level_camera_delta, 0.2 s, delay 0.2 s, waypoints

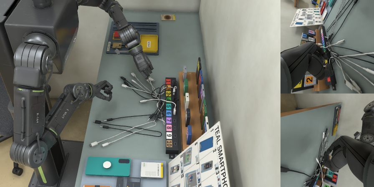R -115 1033 1008, 79 61 -4, 3 2 100, 0, tips 14 33 90, 16 42 91, 5 37 57, -8 35 50, -18 33 46. L 33 1023 1133, 39 92 9, -27 2 96, 7, tips 14 -25 90, 15 -53 92, 5 -36 61, -9 -33 54, -18 -33 49. Base. Camera 1109, 0 71 71, 100 0 0

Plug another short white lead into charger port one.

R500500500t500501499i501498498m500500498r500500500l500500499 L507499513479448510506t500505500i499495500m500500500r500500502l500500501 B500501500
